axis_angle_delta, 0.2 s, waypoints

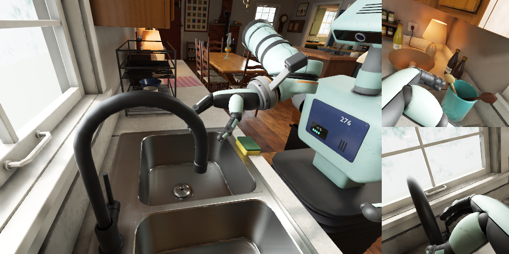R 561 141 1194, 60 61 -51, 71 -70 1, 44, tips 13 11 104, 20 68 105, 6 67 105. L 472 386 1223, 89 -2 -46, 3 -99 11, 81, tips 13 10 103, 18 -89 104, 3 -89 105. Camera 645 400 1355, -18 -85 -50, -98 19 4

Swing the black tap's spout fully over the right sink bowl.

right position: 1.3 1.1 -0.7; rotation: 0.48 -0.82 0.32 0.4; gripper: 4.4; thumb: 0.0 0.0 0.0; index: 0.0 0.1 0.0; middle: 0.0 0.1 0.0
left position: 0.0 -0.1 0.0; rotation: 0.62 -0.24 -0.75 0.1
